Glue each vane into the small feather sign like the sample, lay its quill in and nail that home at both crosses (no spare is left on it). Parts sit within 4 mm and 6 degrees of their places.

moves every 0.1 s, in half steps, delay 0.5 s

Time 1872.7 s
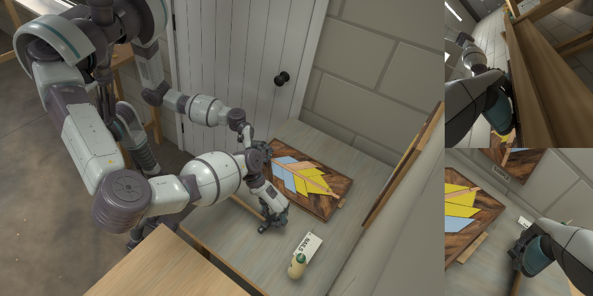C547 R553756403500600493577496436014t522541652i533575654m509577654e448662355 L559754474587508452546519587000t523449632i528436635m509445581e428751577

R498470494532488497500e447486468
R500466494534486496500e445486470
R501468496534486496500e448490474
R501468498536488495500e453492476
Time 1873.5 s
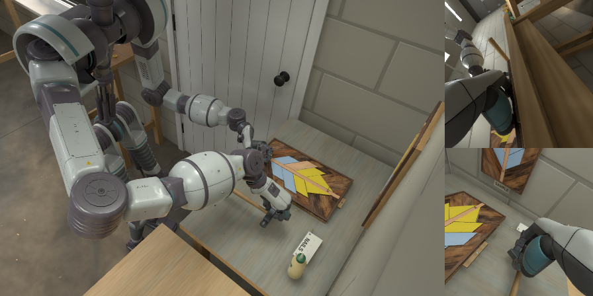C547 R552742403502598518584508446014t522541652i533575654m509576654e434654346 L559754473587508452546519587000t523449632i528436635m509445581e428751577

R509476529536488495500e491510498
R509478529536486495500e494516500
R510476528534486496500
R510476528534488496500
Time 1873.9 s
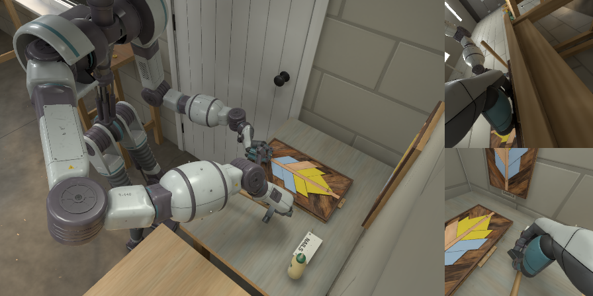C547 R553735406503591542589516458014t522541652i533574654m509576654e427653343 L559754473587508452546519587000t523449632i528436635m509445581e428751577

R510478533534488496500
R510480533536488494500
R510484533536488494500
R508486533534488496500
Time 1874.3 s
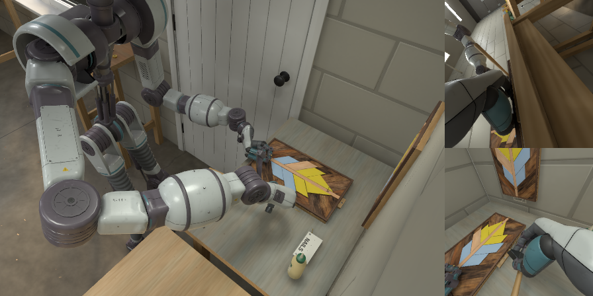C547 R554729413500578563593522472014t521541652i533574654m509577654e425656343 L559754474587508452546519587000t523449632i528436635m509445581e428751577

R507486538534486496500e512562526
R510484549534486496500i498488495
R512482561534488496500
R511484572534488496500
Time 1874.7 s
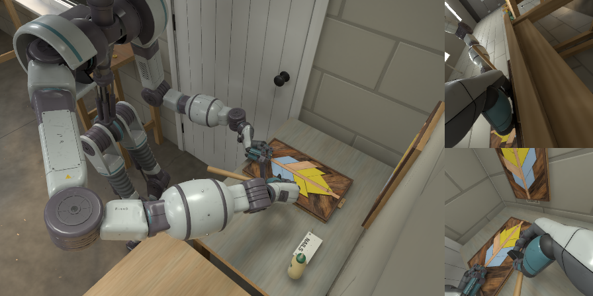C547 R556724420496560580596524487014t520541652i533574654m509577654e425668346 L559754474587508452546519587000t523449632i528436635m509445581e428751577

R509488579534488496500
R508492583534488496500t508532487e531568555
R509494585534486496500e534566559
R511494585534486496500e533572569
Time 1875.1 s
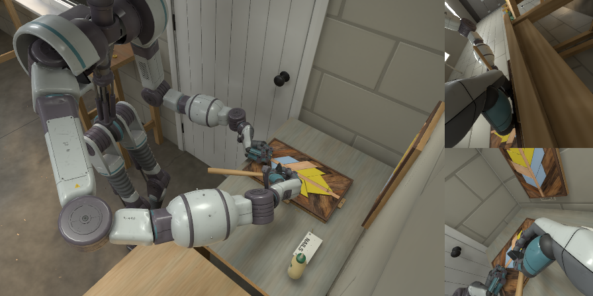C547 R557720430489539592598522503014t519541652i533573653m510578654e428682352 L559754473587508452546519587000t523449632i528436635m509445581e428751577

R510498583532488497500e528582581
R507494567526492496500e521568571
R504496549518494499500e515550556
R501498525511496501500
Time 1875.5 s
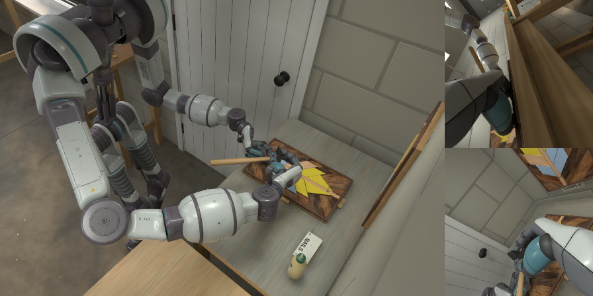C547 R559716447481515597597516517014t519541652i533573653m510578654e435696364 L559754473587508452546519587000t523450632i528436635m509445581e428751577

hold
hold
hold
Rt509532487m498482492
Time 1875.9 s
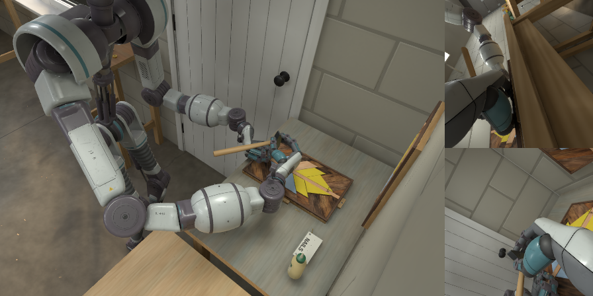C547 R560715463473496596596508527014t519541652i533574653m510578654e439711379 L559754474587508452546519587000t523449632i528436635m509445581e428751577

hold
R501486498
R499460496501500498500
R498442494500502494500
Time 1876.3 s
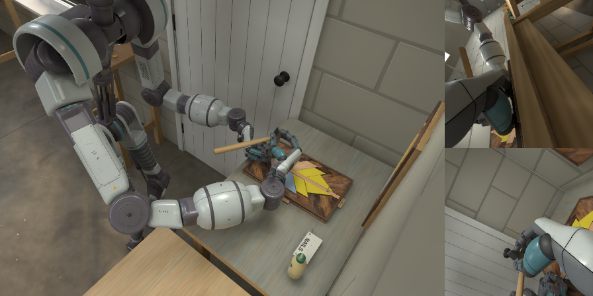C547 R560714465472493596595507529014t519541652i533574653m510578654e439712380 L559754474587508452546519587000t523449632i528436635m509445581e428751577

R497446497500502494500
R499460496
hold
R502556508e501518518
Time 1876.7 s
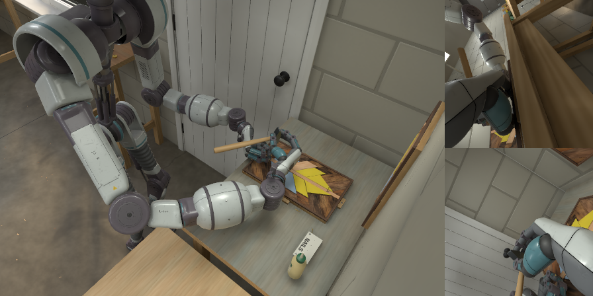C547 R560712465472493596596507529014t520541652i533574653m509578654e439711379 L559754474587508452546519587000t523449632i528436635m509445581e428751577

R505670524e505560567
R506736534e514580602
R504664526e514554575
R503538510e506510519
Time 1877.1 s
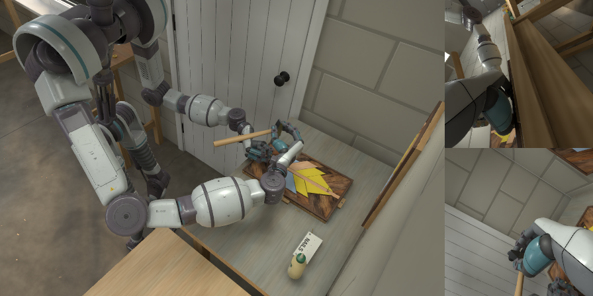C547 R559702464472494596596503528014t520541652i533574653m509578654e439710377 L559754474587508452546519587000t523449632i528436635m509445581e428751577

R495426491t499533486i497485495m499484493e489472455
R493348477e484448419 L501502498
R498362478e491452436
R498446492e498478473 Lt501497499
